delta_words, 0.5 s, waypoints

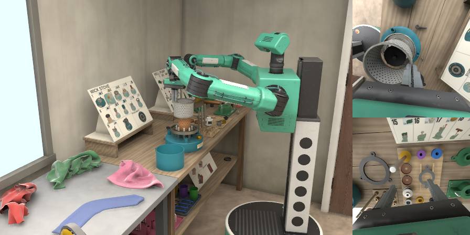R 95 573 2428, 0 100 0, 30 0 95, 79. L -7 524 1984, -1 100 0, -93 -1 37, 3. Base. Camera 1570, 0 30 95, 100 0 0

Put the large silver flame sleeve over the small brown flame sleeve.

R right 0 L right 4 down 64 away 4 tipaway 0 close 3 B500500500
